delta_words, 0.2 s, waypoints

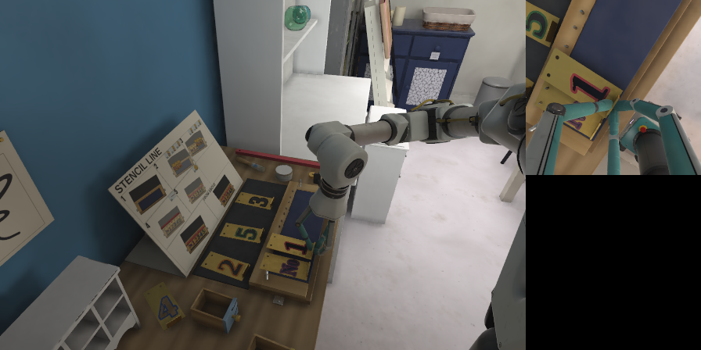R 124 660 559, -11 99 4, 95 12 -30, 0, tips 0 -7 199, 3 4 199, -5 4 199. Base. Camera 716, -1 60 80, 100 2 0

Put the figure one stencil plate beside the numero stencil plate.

R left 1 down 2 ccw 1 open 18t500517493i481486489m519487490 B500500500
